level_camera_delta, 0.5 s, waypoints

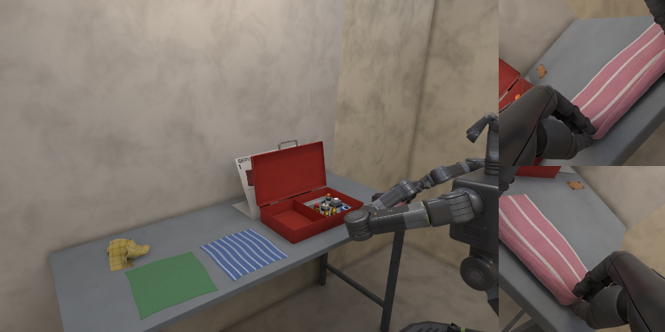R 781 759 1548, -8 99 14, -73 -15 67, 0, tips 14 41 124, 22 52 126, 3 51 125, -13 47 122, -27 49 109. L 616 760 1442, -9 99 13, 31 16 -94, 0, tips 14 -41 125, 24 -50 126, 6 -51 125, -10 -43 56, -22 -42 51. Base. Camera 782, 0 34 94, 100 1 0

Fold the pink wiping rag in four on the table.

R496504507499500499500t503521491i497486494m501495498r500501500l500500500 L496504506499500500500t503481493i497510496m500508496r500500500l501500500 B483500501
